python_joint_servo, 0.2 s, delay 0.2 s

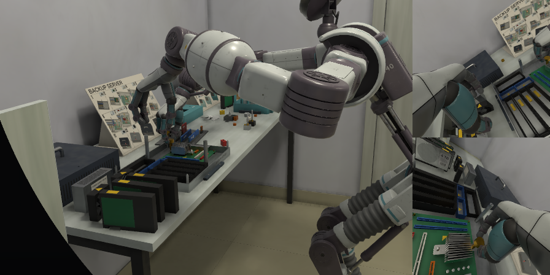R joints 115 26 -88 103 67 -52 21, 720 146 853, 5 3 -100, 50 86 6, 6, tips 14 40 153, 29 76 155, 9 55 87. L joints 144 93 -96 127 77 -71 35, 591 459 1016, 1 0 -100, -100 1 -1, 63, tips 22 -17 153, 30 -99 154, 6 -100 154. Torso joints 337. Base. Camera -33 1528 1325, 38 -88 -29, -92 -39 -4
right.servo_j([2.004, 0.462, -1.539, 1.794, 1.170, -0.906, 0.368])
right.gripper.move(0.006)
right.move_thumb(0.014, 0.040, 0.153)
right.move_index(0.029, 0.076, 0.155)
right.move_middle(0.009, 0.055, 0.087)
left.servo_j([2.509, 1.632, -1.678, 2.208, 1.341, -1.237, 0.607])
left.gripper.move(0.063)
left.move_thumb(0.022, -0.017, 0.153)
left.move_index(0.030, -0.099, 0.154)
left.move_middle(0.006, -0.100, 0.154)
torso.move(0.337)
base.move(0.000, 0.000, 0.000)

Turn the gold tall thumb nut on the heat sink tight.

right.servo_j([2.004, 0.462, -1.539, 1.796, 1.169, -0.907, 0.371])
right.gripper.move(0.010)
right.move_thumb(0.021, 0.035, 0.153)
right.move_index(0.024, 0.081, 0.155)
right.move_middle(0.009, 0.055, 0.086)
left.move_thumb(0.021, -0.017, 0.153)
left.move_index(0.031, -0.099, 0.154)
